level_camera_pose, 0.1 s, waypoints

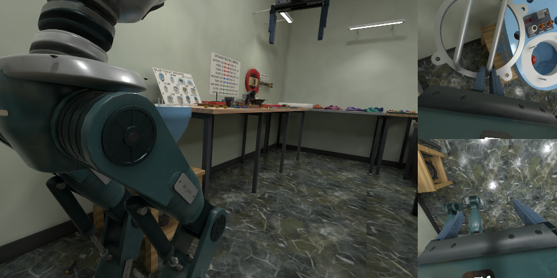R 220 -178 597, 0 100 -1, 87 0 -49, 110. L -500 -138 911, -14 90 41, 94 0 34, 10. Base. Camera 846, 1 18 98, 100 -5 0
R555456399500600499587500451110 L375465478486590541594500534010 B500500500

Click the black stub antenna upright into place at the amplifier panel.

R555456399500600499587500452110 L375465478485590541594500534000 B600443531
